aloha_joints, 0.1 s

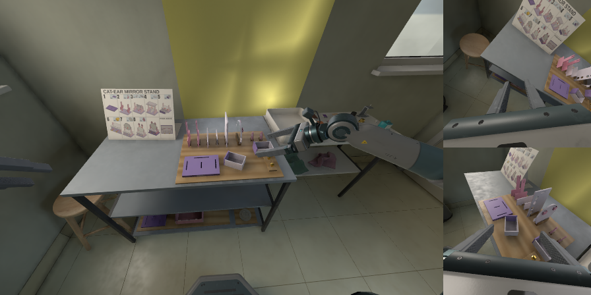R joints 64 67 -63 121 -93 45 -6, 601 -217 178, 45 65 -62, 82 -57 0, 128. L joints 66 110 -44 143 93 -68 -98, 394 461 284, 57 -3 -82, 53 -75 39, 40. Torso joints 618. Base. Head -3 42. Camera 136 -4 590, 74 -4 -67, -5 -100 0
[1.148, 1.922, -0.775, 2.503, 1.617, -1.191, -1.716, 0.31, 1.115, 1.178, -1.107, 2.118, -1.617, 0.786, -0.103, 1.00, 0.618, 0.000, 0.000, 0.000, -0.053, 0.733]

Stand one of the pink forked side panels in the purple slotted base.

[1.062, 1.727, -0.788, 2.496, 1.511, -1.209, -1.704, 0.15, 1.115, 1.179, -1.107, 2.119, -1.616, 0.786, -0.103, 1.00, 0.618, 0.000, 0.000, 0.001, -0.051, 0.734]
